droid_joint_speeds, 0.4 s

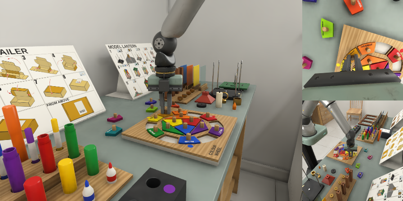R joints 11 43 5 101 -7 37 69, 565 -62 817, 0 0 -100, -94 -34 0, 11. Torso joints 504. Base. Camera 284 486 1040, 50 -81 -29, -85 -52 -3

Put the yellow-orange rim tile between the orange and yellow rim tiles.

[0.00, 0.00, 0.00, 0.00, 0.00, 0.00, 0.00, 0.75, 0.000, 0.000, 0.000, 0.000]
